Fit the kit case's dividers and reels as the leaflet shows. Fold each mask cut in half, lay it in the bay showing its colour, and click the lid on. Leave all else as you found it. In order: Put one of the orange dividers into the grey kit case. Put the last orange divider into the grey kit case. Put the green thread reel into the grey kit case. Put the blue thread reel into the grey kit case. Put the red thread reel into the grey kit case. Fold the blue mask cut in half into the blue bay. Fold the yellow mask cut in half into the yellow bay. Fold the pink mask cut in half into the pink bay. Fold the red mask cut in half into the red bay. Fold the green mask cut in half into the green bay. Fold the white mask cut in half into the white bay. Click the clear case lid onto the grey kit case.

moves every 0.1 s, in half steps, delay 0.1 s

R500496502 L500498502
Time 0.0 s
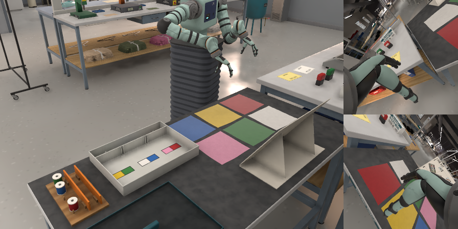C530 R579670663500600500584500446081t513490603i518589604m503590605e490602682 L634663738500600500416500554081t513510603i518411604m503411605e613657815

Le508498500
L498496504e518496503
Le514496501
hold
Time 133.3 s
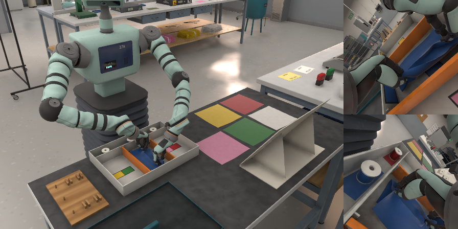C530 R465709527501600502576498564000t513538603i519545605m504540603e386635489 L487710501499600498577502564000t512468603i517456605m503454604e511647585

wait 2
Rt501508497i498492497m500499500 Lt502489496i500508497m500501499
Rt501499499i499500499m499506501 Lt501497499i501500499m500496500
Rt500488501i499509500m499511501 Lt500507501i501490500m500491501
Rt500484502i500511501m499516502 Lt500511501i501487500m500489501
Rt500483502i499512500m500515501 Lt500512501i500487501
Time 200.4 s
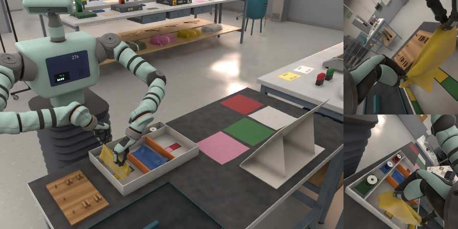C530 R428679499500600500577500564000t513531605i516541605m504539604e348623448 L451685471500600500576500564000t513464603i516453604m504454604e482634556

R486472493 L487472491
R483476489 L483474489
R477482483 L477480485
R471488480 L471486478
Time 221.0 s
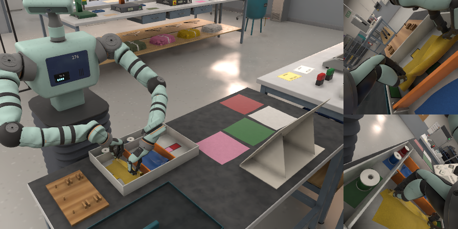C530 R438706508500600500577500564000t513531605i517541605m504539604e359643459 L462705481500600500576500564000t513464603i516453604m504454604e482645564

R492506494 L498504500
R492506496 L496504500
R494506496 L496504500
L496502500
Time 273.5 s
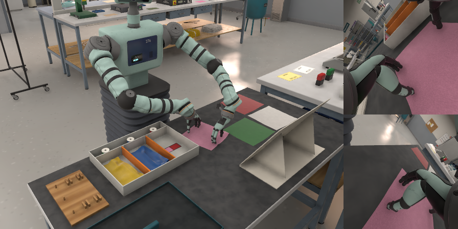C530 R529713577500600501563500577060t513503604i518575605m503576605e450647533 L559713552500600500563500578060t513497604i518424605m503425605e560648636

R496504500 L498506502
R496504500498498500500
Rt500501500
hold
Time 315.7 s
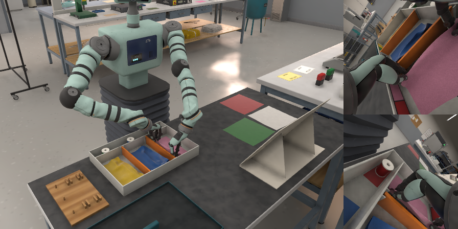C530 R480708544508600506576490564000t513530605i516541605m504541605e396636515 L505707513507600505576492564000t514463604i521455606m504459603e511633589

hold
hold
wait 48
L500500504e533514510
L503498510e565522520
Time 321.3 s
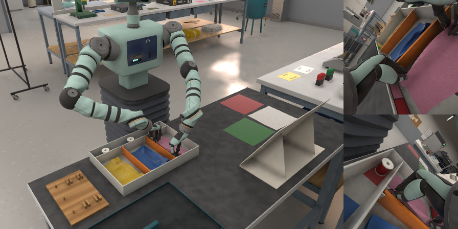C530 R480709543508599507577490564000t513530605i516541605m504541605e396636515 L506707514508600506576490564000t514462604i521455606m503457603e522636593

hold
hold
hold
hold
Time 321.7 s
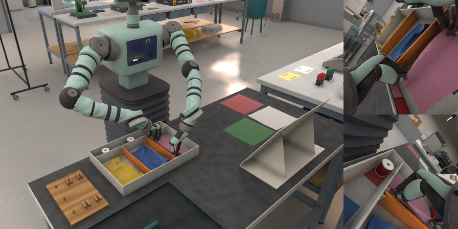C530 R480708544508600506577490564000t513530605i516541605m504541605e396636515 L506707515508599506576490564000t514462604i521455606m503457603e524636594

hold
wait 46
Rt502520492i500489495m500495497 Lt500486493i495514494m500501499
Rt501510496i501500499m499503499 Lt499497498i496506497m500495501
R500496504t500498499i501508500m499511500 Lt499510500i497494499m500490502
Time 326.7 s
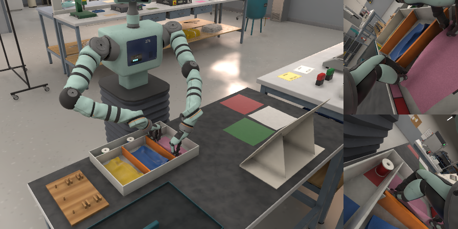C530 R480709544508599507577490564000t513530605i516541605m504541605e396636515 L506707515508599507576490564000t514462604i521455606m503457603e524636594

Rt500493500i501509500m499514501 Lt500514501i499490499m500489502
Rt500490500i501514500m500513500 Lt501516501i499489499m500491501
Rt500493500i501510500m500507500 Lt500509501i500493500
Rt500497500i500505500m500502499 Lm500495501
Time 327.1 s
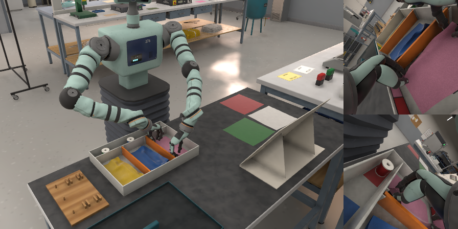C530 R480708544508600507577490564013t513526604i517550605m503554606e396636515 L507707515508599507576490564014t513474604i518447605m503448605e524636594

Ri500501500m500499500 Lm500495501
Rm500499500 Lt500499500i500501500
Lm500495501
R500496502
Lm500494501
hold
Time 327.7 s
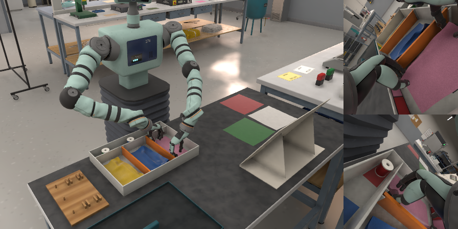C530 R481708544507600506577490564019t513523604i518555605m503555605e396636515 L507707515508599506576490564019t513477605i518445605m503446605e524636594

R500494502 Lm500494502
R498494502
R498494502 L494494502m500494502
R498490500 L492490500
R496486498 L492486500m500494501
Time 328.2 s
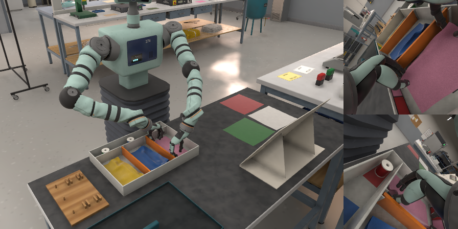C530 R480708544508600506577490564020t513523604i518555605m503555605e396635515 L507706515508600506576490564019t513477604i518445605m504445606e524636594

R496482498 L490482499e498486492
R496478498 L490478499e500482492
R494474498 L492474500e506482496
R496470500 L494470500e510484497
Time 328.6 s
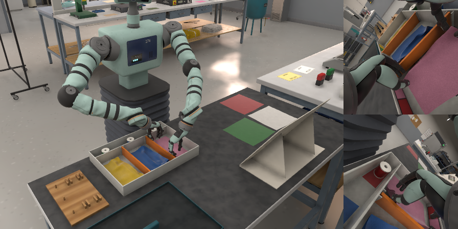C530 R480704543508600506577490564020t513523604i518555605m503555605e395633514 L506703514508599506576490564020t513477604i518445605m504444606e525634593

R498466500 L496466502m500499500
R498464502 L500464504m500503499
R500460504 L500462504m500505499
R500460502 L498462504
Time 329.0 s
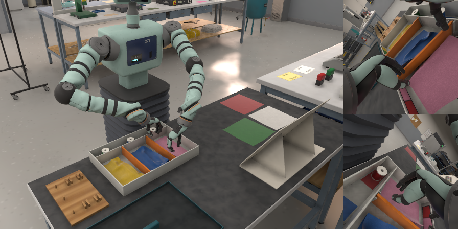C530 R479697543508600506577490564020t513523604i518555605m503555605e393629513 L505697513508599506576490564021t513477604i518445605m503441606e529630593

R498470502 L498472504
R498486502 L498484504
R500494504
hold
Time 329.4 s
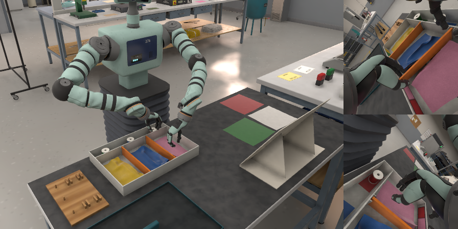C530 R479692543508600506577490564020t513523604i518555605m503555605e392625512 L504692513508599506576490564020t513477604i518445605m504445605e532627593

hold
hold
R509498513t500497500i500503500m500503500 L509496513t500503500i500497500m500497500
R517496523t500491500i500509500m500509500 L518496525498500502500t500509500i500491500m500492500
R528494534498500502500t500486500i500514500m500514500 L528496536t500514500i500486500m500486500
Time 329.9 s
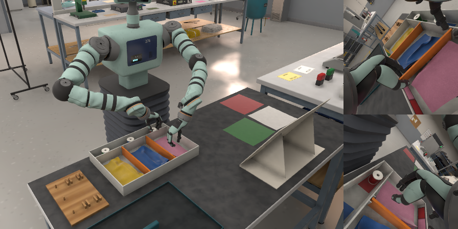C530 R479692544508599507576490564020t513523604i518556605m503556605e393625512 L505692514508599507576490564020t513477605i518444605m504444605e534627594

R537494546496500504500t500482500i500517500m500516500 L537496546498500504500t500517500i500483500m500485500
R546494559494500504500m500513500 L546494557496500506500t500514500i500487500m500487500e571498550
R552494567494500504500t500492500 L552492567496500506500
R556494571496500504500 L554494571496500506500
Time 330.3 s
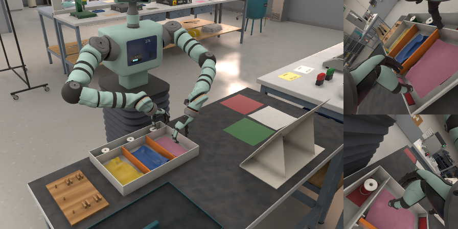C530 R487691553505600504577493564054t513506605i518573605m503572605e403628511 L513691523505600504576494564053t513493605i518427605m503429606e548627603

R554494571496500504500i500501500 L554494569496500506500
R552494571496500504500 L554496571498500506500
R552494571496500504500 L554498571498500504500
R552498571 L552502571
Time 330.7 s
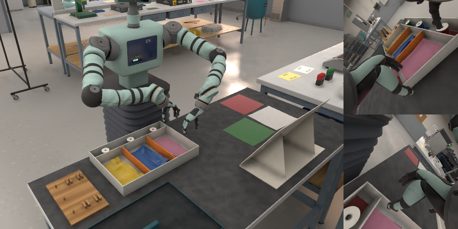C530 R499691568501600501577498564060t513503605i518575605m503575605e422633513 L524690539501600501576499565060t513497605i518425605m503425606e562628619

R550502571 L550504571500502502500e534496566
R548504571 L548504571
R546506571 L548504571
R546506571 L548506571502500500500
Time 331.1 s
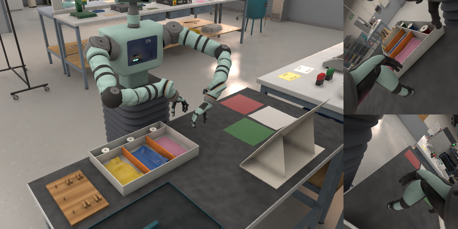C530 R511692584499600500577500564060t513503605i518575605m503575605e439638520 L536692554500600499577500564060t513497605i518425605m503425606e570627636

R546504569 L546506569
R540502560 L540504560
R533502550 L533504548
R524502537 L524502535
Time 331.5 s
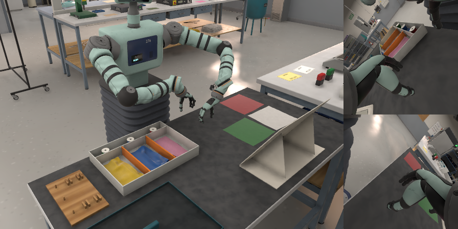C530 R521693599499600500577500564060t513503605i518575605m503575605e453642531 L546693569500600500577500564060t513497605i518425605m503425606e574626651

R513500523 L516500525
R505498512
L498498504
hold
